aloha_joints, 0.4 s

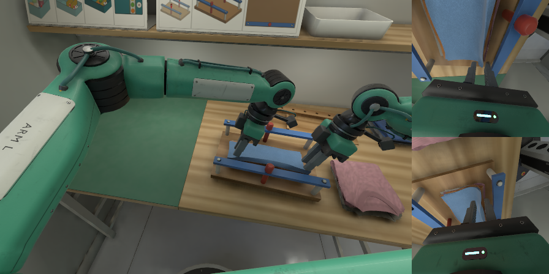R joints 88 83 -86 129 -73 82 -24, 402 -334 97, -6 32 -95, -93 34 17, 20. L joints 102 -10 -100 80 107 -98 -23, 472 -144 97, -7 31 -95, -93 33 18, 20. Torso joints 542. Base. Head -6 46. Camera 135 -11 514, 69 -7 -72, -10 -99 0
[1.774, -0.183, -1.753, 1.396, 1.870, -1.711, -0.401, 0.18, 1.540, 1.457, -1.493, 2.244, -1.277, 1.423, -0.425, 0.18, 0.542, 0.000, 0.000, 0.000, -0.100, 0.800]

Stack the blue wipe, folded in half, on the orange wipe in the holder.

[1.784, -0.189, -1.757, 1.389, 1.882, -1.709, -0.407, 0.18, 1.545, 1.460, -1.486, 2.241, -1.268, 1.434, -0.428, 0.18, 0.543, 0.000, 0.000, 0.000, -0.098, 0.799]
